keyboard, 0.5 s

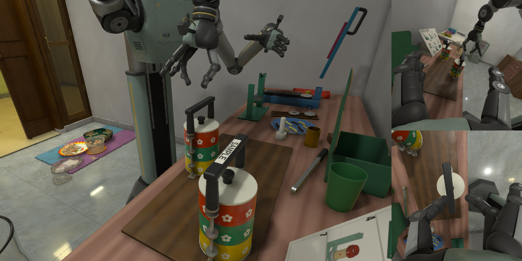R -2 122 595, -15 98 -14, -87 -6 49, 32, tips 0 -25 145, 23 98 133, 0 24 147, -23 99 133. L 267 46 894, -43 7 -90, -87 -28 40, 126, tips 0 76 145, 23 -74 147, 0 -74 147, -23 -74 147. Camera 1107, -1 41 91, 100 2 0

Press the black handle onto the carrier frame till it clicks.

R> a46 r33 w45 index 0 1 -1 ring 0 1 -1
